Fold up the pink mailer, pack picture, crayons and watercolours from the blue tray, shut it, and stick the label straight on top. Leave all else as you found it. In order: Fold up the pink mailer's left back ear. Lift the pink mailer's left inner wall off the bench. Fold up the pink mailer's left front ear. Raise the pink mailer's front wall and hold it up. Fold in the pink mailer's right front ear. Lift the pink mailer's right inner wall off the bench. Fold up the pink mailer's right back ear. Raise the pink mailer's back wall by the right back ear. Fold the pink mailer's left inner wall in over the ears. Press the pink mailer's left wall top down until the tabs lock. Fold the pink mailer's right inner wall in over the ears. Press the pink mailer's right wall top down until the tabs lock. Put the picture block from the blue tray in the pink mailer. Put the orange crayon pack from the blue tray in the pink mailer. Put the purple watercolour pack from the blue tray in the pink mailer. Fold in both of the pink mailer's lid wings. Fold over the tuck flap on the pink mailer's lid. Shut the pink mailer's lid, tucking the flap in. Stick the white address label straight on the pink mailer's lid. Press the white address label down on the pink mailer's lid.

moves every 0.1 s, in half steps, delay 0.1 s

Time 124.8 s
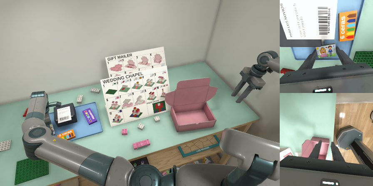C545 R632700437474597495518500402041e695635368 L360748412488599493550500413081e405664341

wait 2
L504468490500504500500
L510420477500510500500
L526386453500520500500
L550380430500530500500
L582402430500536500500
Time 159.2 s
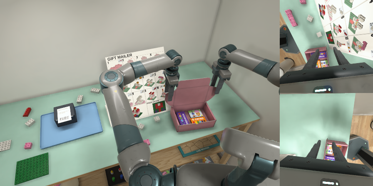C545 R612709464500600500518500402050e656636391 L539708450500600500481500598062e468643403

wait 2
R499498498500498500460 L499498498500500500460
R497498499500498500460 L497500499500500500460
R497498499500498500460 L498500501500500500460
R499498496500502500486 L499500498500498500473
R501498491500516500500 L501498493500484500500
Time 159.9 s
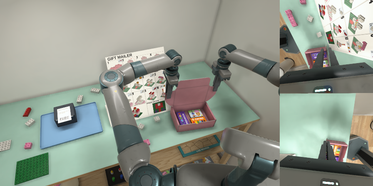C545 R611708464500600500519500402003e655636391 L539709450500600500481500598018e468643403

R501498487500532500500 L503498486500468500500
R500498478502552499500e507488495 L507496480500446500500
R498496473502568499500e510482492 L512496476500430500500
R495496467500582500500e507478491 L517496474500418500500
R493496466500590500500e503474490 L521496472500412500500
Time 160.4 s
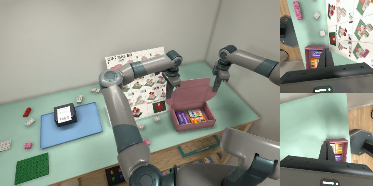C545 R611708461500600500493500400002e658634389 L540709448500600500456500590002e467642403

R487496467500594500500 L526496474500408500500
R483496468500594500500 L529494475500406500500e523480504
R479496470500594500500 L531496481500406500500e528482506
R476496473498594501500 L533496485500406500500e531484507
R471498477498594501500 L534496488500406500500e533486508
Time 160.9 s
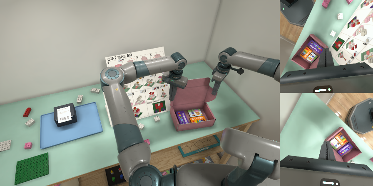C545 R609708455500600501432501427002e659627386 L545708443500600500410500543002e470638403

R469498482498592501500 L534498493500408500500e535484507
R471498486499586498500 L532498498500414500500
R474498489500574500500 L529498501500426500500
R484498491500548500500 L518498501500450500500
R491498495500524500500
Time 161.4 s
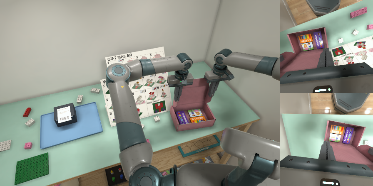C545 R603708452500600500401500484002e654622386 L551708442500600500402500478002e476635404

L504496499
hold
hold
R506498498500484500540 L496496495500516500540
R513496499500466500540e505510502 L489496494500534500540
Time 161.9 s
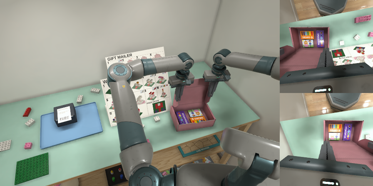C545 R601708452500600500400500495002e653622386 L553708442500600500405500468002e477635404

R523488504500438500540e512514502 L478488494500562500532
R530476510500418500517e516516502 L469478497500582500500
R531456513500406500500e516516502 L466458501500594500500
R529442519500404500500e508512503 L466442507500596500500
R527436524500402500500e498510505 L466436512501598502500
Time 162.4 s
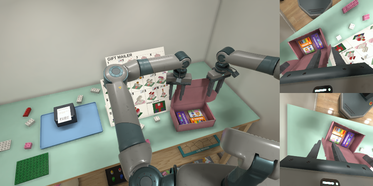C545 R606705453500600500412500452048e657623386 L548705442500600500401500512048e472636403

R525440529500398500500e488512509 L468440517501602502500
R521460530500396500500e484522515 L470460521500604500500
R517482532502394499500e481528518 L469480525500606500500
R528500536502390499500e485538521 L460500525500610500500
R537514539502394499500e489544520 L451514522501608502500
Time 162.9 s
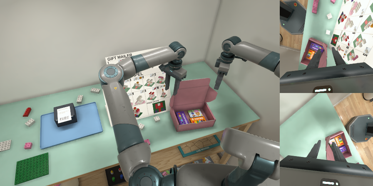C545 R611695459500600500469499405048e656626387 L541695446500600500436500577048e469635402

R539542532500422500500e495550519 L453542517501578502500
R526568522 L468566511
R505572507 L495572504
R482558492 L521558498
R463532472502500499500 L545532488e533512517
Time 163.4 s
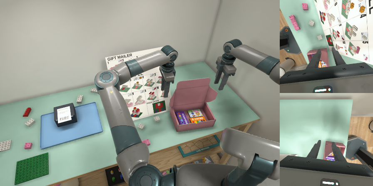C545 R616704466500600499519499402048e656635390 L533704450500600500481500598048e464643402

R454514460 L559512481e543498517
R449500460 L562500482
R449498469 L561498491
R444498479 L560498504
R444498488 L558498511
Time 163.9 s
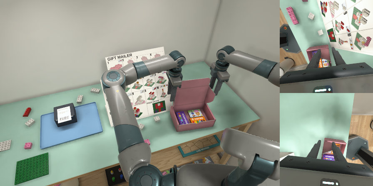C545 R607708460500600500519500402048e656635390 L544708448499600500481500598048e471644405

R456500492 L542500509
hold
R492498497
hold
hold
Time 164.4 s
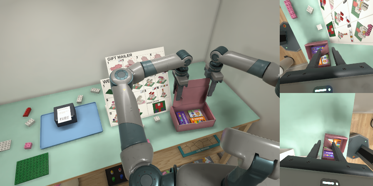C545 R600709459500600500519500402048e652635391 L552709450500600500481500598048e478644407

hold
R499498498500500500460 L501498497500500500460
R501498497500500500460 L501498497500500500460
R501498497500500500462e492498501 L502498499500500500460
L502498499500500500482
hold
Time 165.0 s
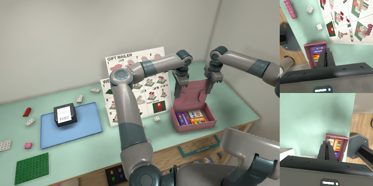C545 R599708459500600500519500402005e652634391 L552709450500600500482500598006e479644407

hold
hold
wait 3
R500498496500502500540 L499498498500498500540
R500498496500502500540 L499498498500498500540
R499498498500500500540 L499498498500498500540
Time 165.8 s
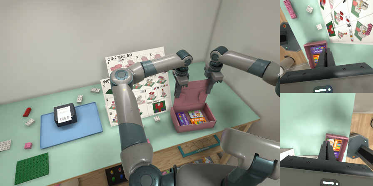C545 R599708459500600500519500402012e652634391 L552709450500600500482500598022e479644407

R499498498500500500519 L501498497500500500539
hold
hold
R499488492 L500498489
R499470481 L501498476
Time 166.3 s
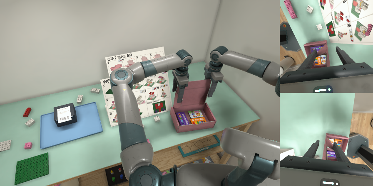C545 R599708459500600500519500402062e651634391 L552709450500600500482500598084e479644407

R492442475 L493498462
R481418475 L481496454
R464420480 L461500455
R449440486e453474502 L439504462e438502480
R439466492e443484508 L439520462501500493500
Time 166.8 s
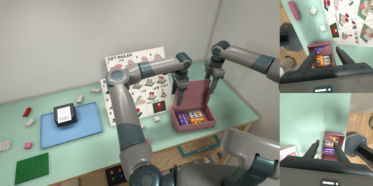C545 R597697455500600500519500402062e651628389 L549709443500600500482500598084e473644405

R435476494 L460540454502500484500
R432480493 L489558446504500473500
R432480493 L514570443504500468500
R446484494 L532572451506500465500
R468490496 L549572461506500465500
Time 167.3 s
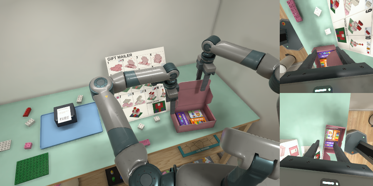C545 R583691454500600500519500402062e640625390 L542718434512599503481500598084e456651399

L548558474505500470500
L533534487
hold
hold
hold
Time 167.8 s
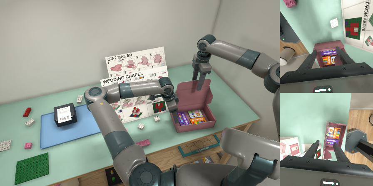C545 R579690454500600500519500402062e636625391 L550729429530595506481500598084e450662397

hold
R501498497 L501498497
L501500497
hold
hold
hold
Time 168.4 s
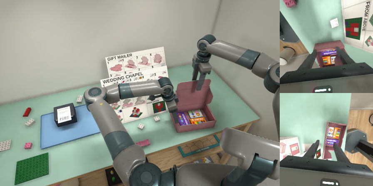C545 R578690454500600500519500402062e636625391 L550729428530595506481500598084e449662397

R500496506500500500460 L502508506
R499496513502500499460 L503518514
R499498513503500501460 L503522512
R500498506501498502478 L501520508
L502516499e501508502
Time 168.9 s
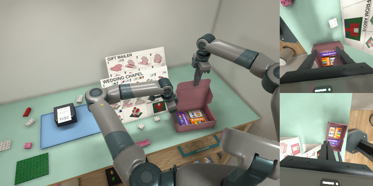C545 R578690456500600500519500402002e634625391 L550732430530595506481500598084e450663397

R503498497503500501500 L501514497e501506502
R502498495519500503500 Le501506502
R503500492535500507500e571468472
R504502490551500510500
R507502486560500510500 L501514497
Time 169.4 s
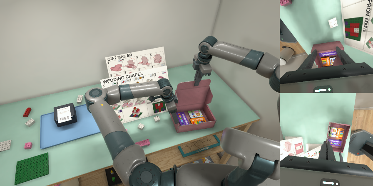C545 R578690455498599513519513403002e640622390 L550732431531595506481500598084e450664397

R507504486565500513500
R506506487567500512500e570450450
R506508487567500512500e551454456
R506510489563498511500
R506510489561498512500
